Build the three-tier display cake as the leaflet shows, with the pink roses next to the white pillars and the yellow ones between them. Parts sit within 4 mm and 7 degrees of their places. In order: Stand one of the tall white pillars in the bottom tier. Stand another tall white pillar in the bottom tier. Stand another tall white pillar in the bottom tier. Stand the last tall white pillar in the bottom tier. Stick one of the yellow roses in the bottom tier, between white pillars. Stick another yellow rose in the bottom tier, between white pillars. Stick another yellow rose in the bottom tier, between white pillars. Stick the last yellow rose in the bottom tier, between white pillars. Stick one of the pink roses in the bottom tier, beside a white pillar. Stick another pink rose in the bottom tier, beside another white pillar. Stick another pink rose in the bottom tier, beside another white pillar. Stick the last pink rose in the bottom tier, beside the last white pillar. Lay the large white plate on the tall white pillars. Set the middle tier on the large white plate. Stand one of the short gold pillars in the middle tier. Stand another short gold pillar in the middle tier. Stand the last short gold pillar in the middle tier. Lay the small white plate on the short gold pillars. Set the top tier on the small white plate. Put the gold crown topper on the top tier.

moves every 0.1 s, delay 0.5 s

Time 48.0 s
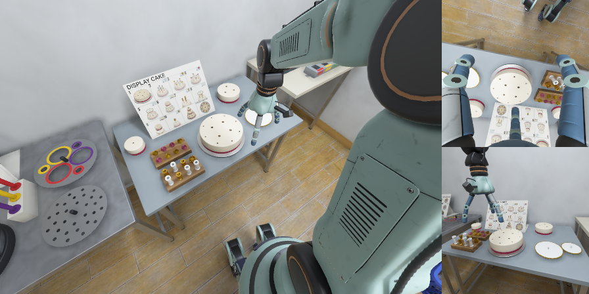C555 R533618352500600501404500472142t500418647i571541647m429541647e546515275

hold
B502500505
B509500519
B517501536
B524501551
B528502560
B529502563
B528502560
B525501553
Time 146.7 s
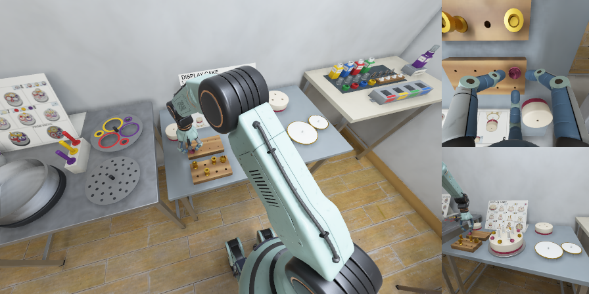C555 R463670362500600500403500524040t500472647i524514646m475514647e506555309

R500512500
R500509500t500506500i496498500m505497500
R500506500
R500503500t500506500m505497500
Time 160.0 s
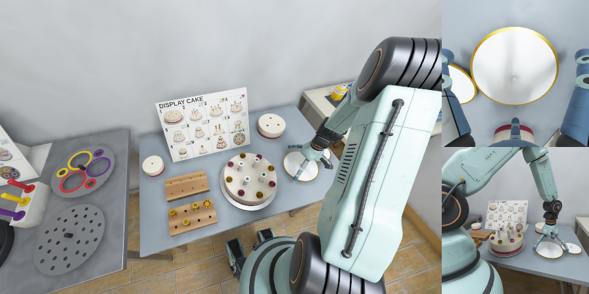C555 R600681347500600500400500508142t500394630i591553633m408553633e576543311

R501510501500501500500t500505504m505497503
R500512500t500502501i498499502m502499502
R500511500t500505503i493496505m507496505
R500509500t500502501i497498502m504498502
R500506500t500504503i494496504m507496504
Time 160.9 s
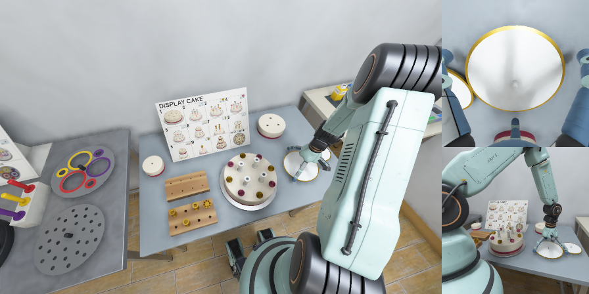C555 R600686347500600500400500509142t500398632i588551634m412551635e578547313

Rt500505504i496498503m505497504
Ri501500500m502499502
Rt500505503i501501499m500500499
R500501500t500505503
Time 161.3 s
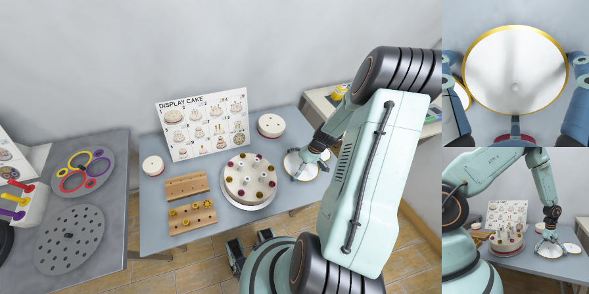C555 R600688347500600500400500508142t500401635i582547639m418547639e578548314

Rt500501500i497499501m503498502
Rt500504502i490495505m511494506
Rt500509504i484491508m519489509
Rt500513506i481489509m522488509
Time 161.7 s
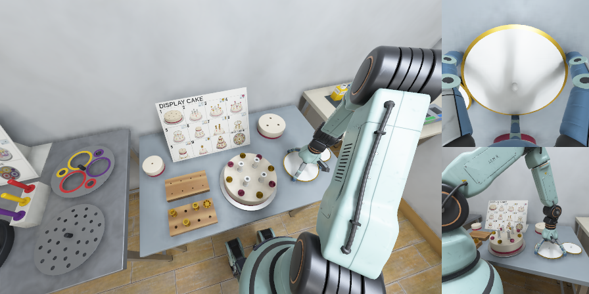C555 R600688347500600500400500508142t500406639i580546641m420546641e578548314

Rm521488508
Rm520489508
Rt500512505i482491507
hold
hold
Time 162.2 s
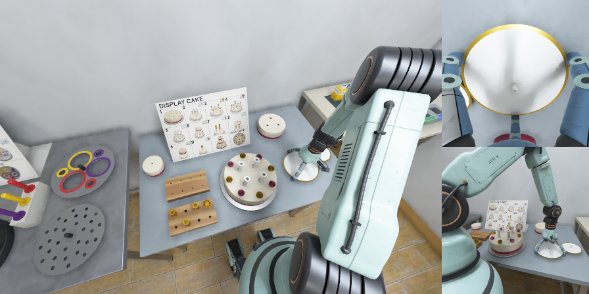C555 R600688347500600500400500508142t500408640i579545641m422545642e578548314

R500495500
R500488500499500501500
R500480500497500505500
R499474500495500509500
R499467501494500512500
R498461500492500515500i482492507m519488508
R497458500491500517500
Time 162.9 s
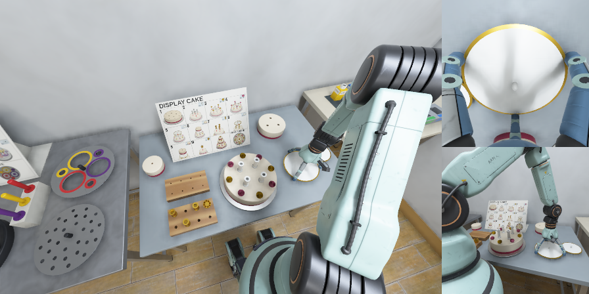C555 R600686347500600500400500508142t500408641i579544641m422545642e578547314

R497459500491500517500
R497459500491500517500
R497460500491500517500
R497460500491500517500
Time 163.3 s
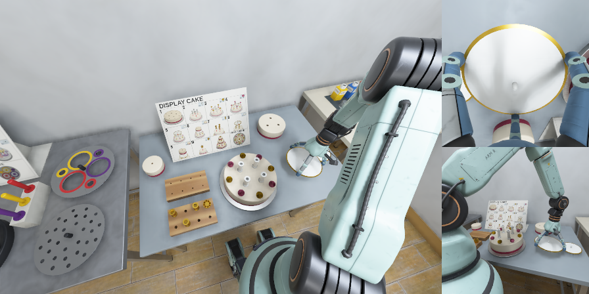C555 R599673347486599492401486509142t500408641i579544641m422545642e579543310

R496461500491500516500
R496461500491500517500
R496461500491500517500
R496466500492500515500
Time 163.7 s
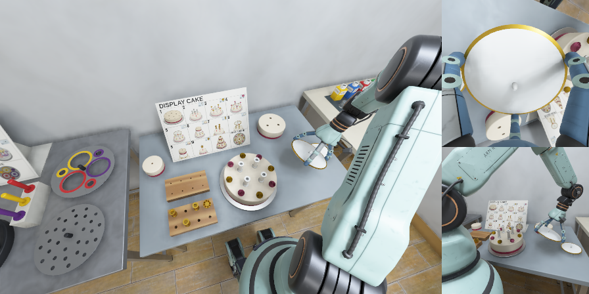C555 R597655347462590479407464512142t500408641i578545641m421544642e582541307

R496474499494500512500i483492507m521488508
R497484499495500509500
R498491500497500506500
R499497500498500503500
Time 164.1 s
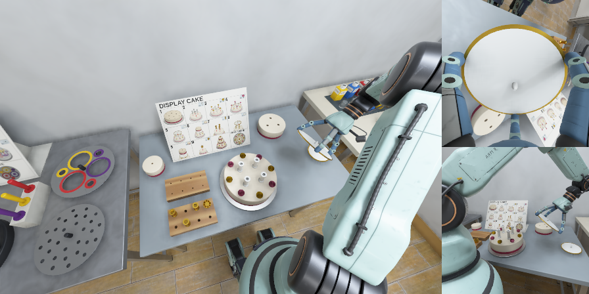C555 R595637346442575468418445518142t500408641i578545641m421544642e586543307

hold
hold
hold
R494501498501500498500
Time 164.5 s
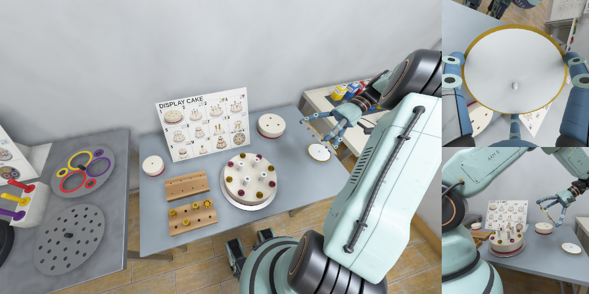C555 R593627346432562462428435523142t500408641i578545641m421544642e589547308

R487503496502500496500
R480504494504500493500
R474506491505500490500t499513505i484493506
R466508489507500487500
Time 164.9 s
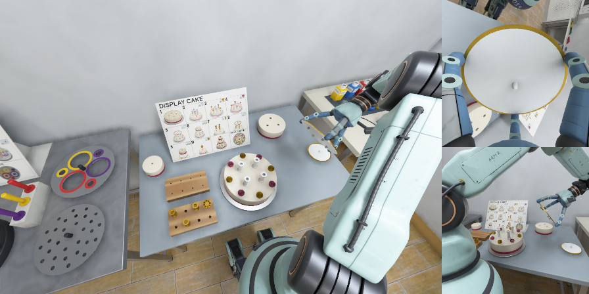C555 R593627346431561461429434524142t500408641i578545641m421544642e590548309

R459510487508500485500
R456510486508500484500t499513505
R457511486508500485500t499512505i484492507
R458512486508500485500t499512505
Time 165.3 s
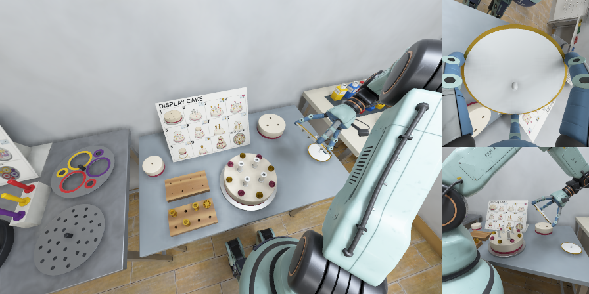C555 R587628344435567464424439522142t500408641i578545641m421544642e585542307

R458512486508500484500t499512505
R457512486509500484500t499512505m522488508
R458513486509500485500t499512505
R458515487508500485500t498512505
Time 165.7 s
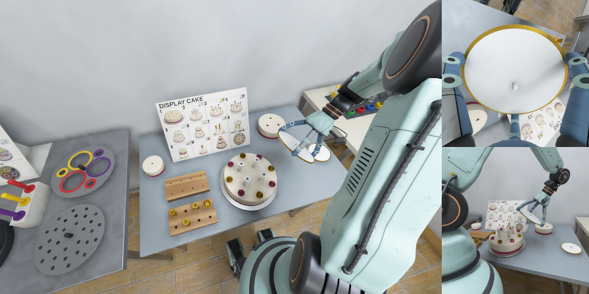C555 R570634338452583473412455515142t500409641i578545641m422544642e570528297

R460516487508500485500t498512505m521487508
R465515489507500487500t498512505
R474514492506500490500t498512505
R483513495504501493500t498512505
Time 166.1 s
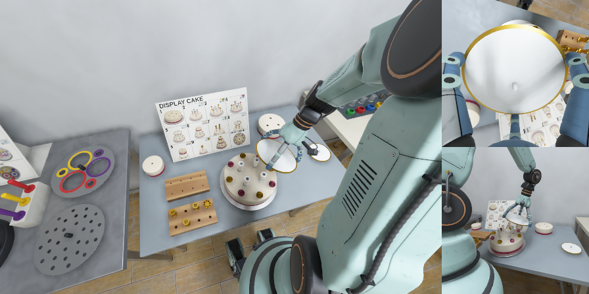C555 R552640332473595485404474511142t500409641i579545641m422544642e556518284

R490510497503501495500t498512505
R496506498t498512505
Rt498512505
Rt498512505
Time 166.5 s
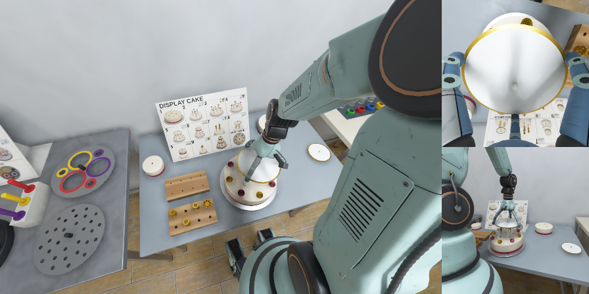C555 R537646327492600495401492509142t500408641i579545641m422544642e547515277

Rt498512505
R500500500t498512505i484493507
R500503501t498512505
R500506501t498512505
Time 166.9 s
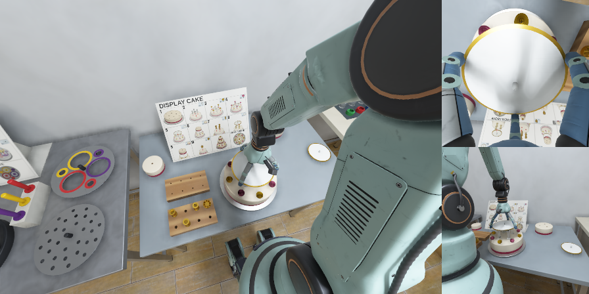C555 R532651325500600500400500509142t500408641i579545641m422544642e544516278

R501507501t498512505
R501507500t498512505
R500506500t498512505
R500505500t498512505
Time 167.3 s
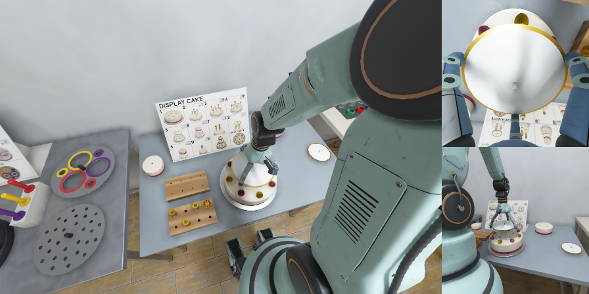C555 R532651326500600500400500509142t500409641i579545641m422544642e544516278

R500504500t498512505
R500503500t498512505
Rt498512505
Rt498512505
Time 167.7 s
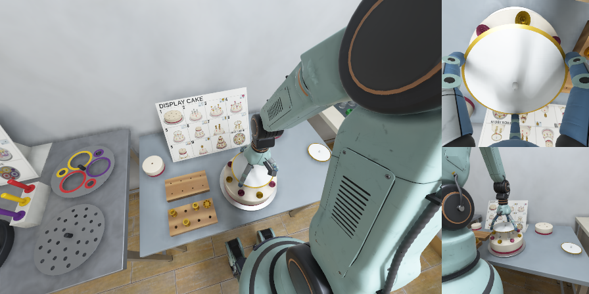C555 R533654326500600500400500509142t500409641i579545641m422544642e543517281

Rt498512505
Rt498512505
Rt499509504i488495505m516490507
Rt500503501i496498502m505497503
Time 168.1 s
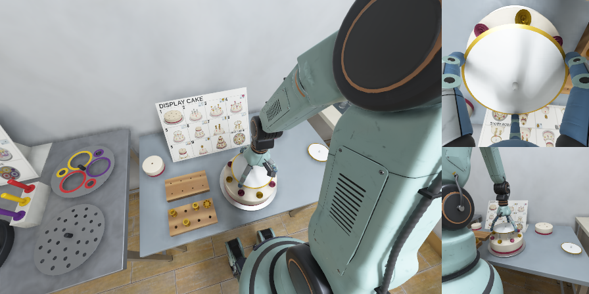C555 R532655326499600500400499509142t500408641i579545641m422544642e543518282

R500501500t500499499i501501499m499501499
Rt500497498i503502498m497501498
Rt500495497i504502497m496502497
Rt500490492i509505493m491506492
Rt500493494i507504494m492505493
Ri504503496m495503496
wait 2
R500499500t500505504i495497504m504498503
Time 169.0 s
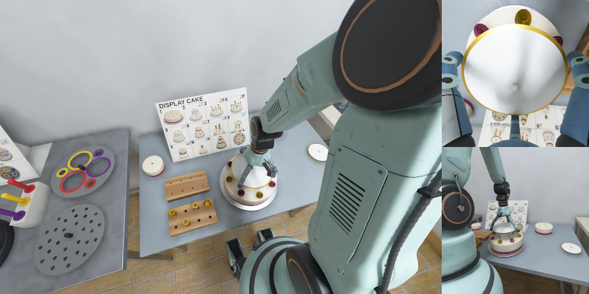C555 R532656326500600500400500509142t500405639i582547639m419546640e543518283

R500493500t500504504
R501487502t500504503
R505483510t500504503i495497503m506497504
R510483522t500504503i496498503
R516488534t500504503
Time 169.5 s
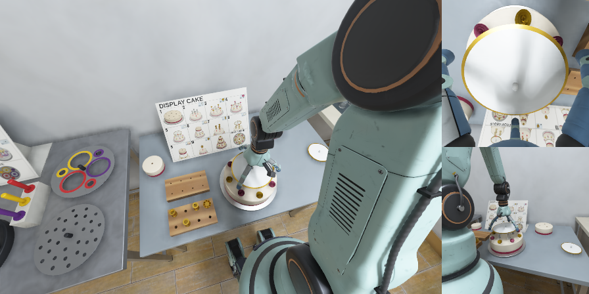C555 R532656326500600500400500509142t500398632i588551634m411551634e542518283

R521493544t500502501i497498502m503498502
R523498548500501499500t500499500i501500500m499500500
R524501548t500504502i495497503m505497503
R524504548t500499500i501501500m499501500
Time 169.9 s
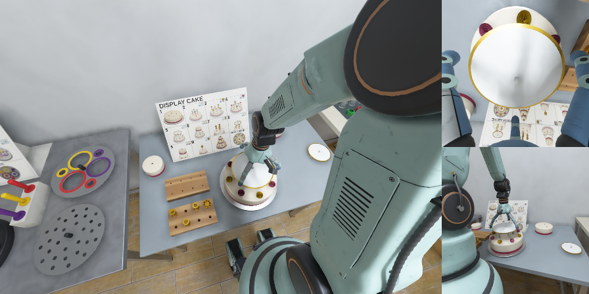C555 R533651328500600500400500509142t500403637i583548638m416549637e544517280

R524505548501501500500t500501500m499500500
R523507548t500499500i502501499m498501499
R522508547
R523510547
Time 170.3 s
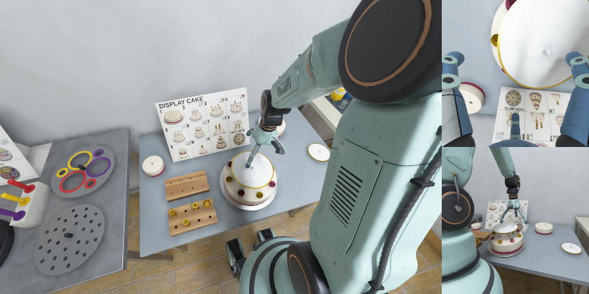C555 R541647345500600499401500510142t500406639i580546640m420546640e546520287

R523511547501501500500
R523514547
R522515546
R521518545501501499500
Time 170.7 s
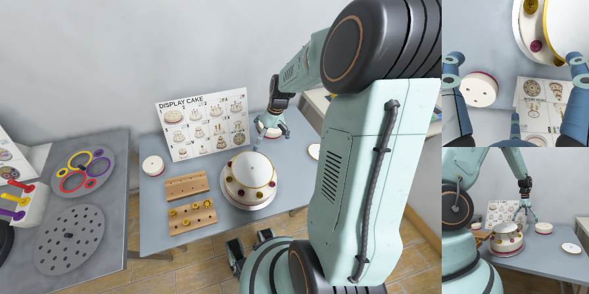C555 R551649366500600499401500511142t500407640i580546640m419546640e549529301

R521520543
R518522537
R513521528
R507519516
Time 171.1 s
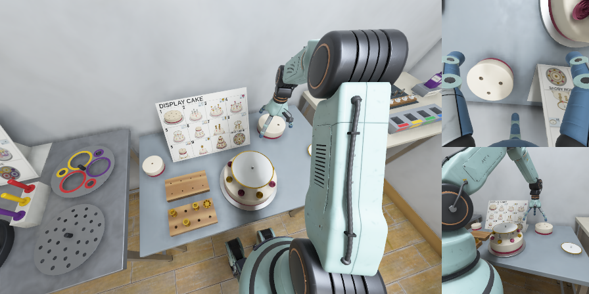C555 R561654387499600499401500512142t500407640i580546640m419546640e554543315

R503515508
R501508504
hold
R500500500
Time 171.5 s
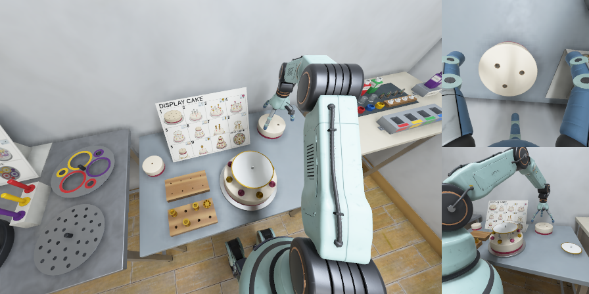C555 R570662405500600499401500513142t500407640i580546640m419546640e559563327

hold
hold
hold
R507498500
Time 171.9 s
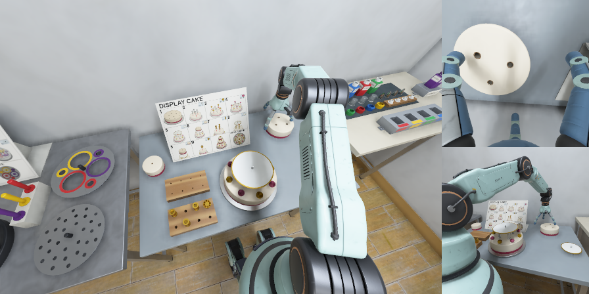C555 R572669410500600500401500513142t500407640i580546640m419546640e561572331

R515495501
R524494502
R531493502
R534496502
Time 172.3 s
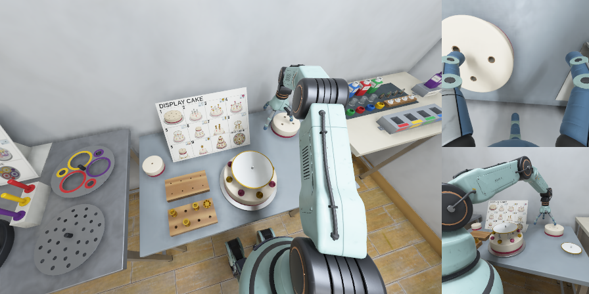C555 R572669410500600500401500513142t500407640i580546640m419546640e561572330

R533500502500501500500
R525506502
R514509501500500500500
R505507501
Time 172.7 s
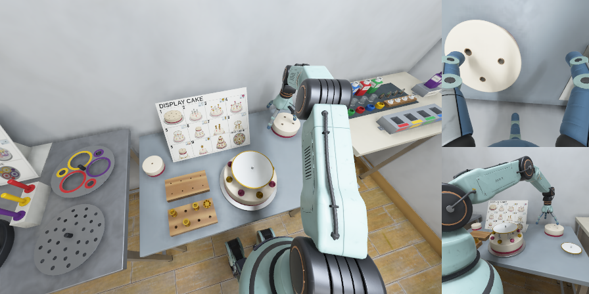C555 R578667411500600500401500513142t500407640i580546640m419546640e564573330

hold
hold
hold
R500505500
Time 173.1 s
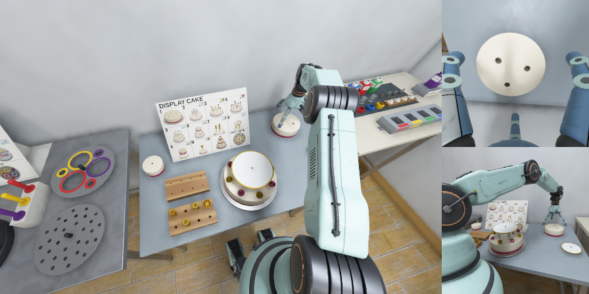C555 R591667412500600500401500514142t500407640i580546640m419546640e571578331

R501511500
R501515500
R501516500
R500513500
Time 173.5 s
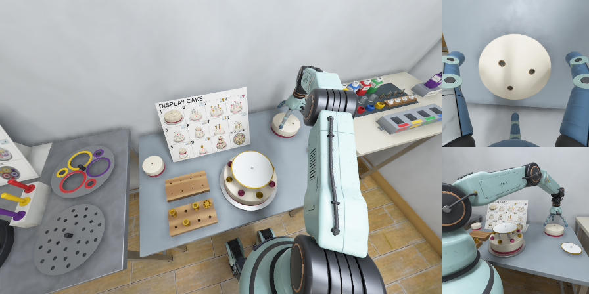C555 R592668412500600500401500513142t500407640i580546640m419546640e572580331

R500510500t500507504i495497503m505498503
R500507500
Ri496498503m504498503
R500501500t500503501i497499502m503498502
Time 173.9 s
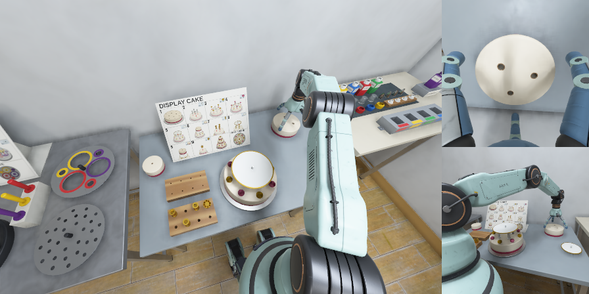C555 R593673412500600500401500513142t500407640i580546640m419546640e572583332

Rt500502501i497498502m503498502
Rt500502501i496498502m503498502
Rt500496498i497498502m503498502
Rt500496498i497498502m503498502
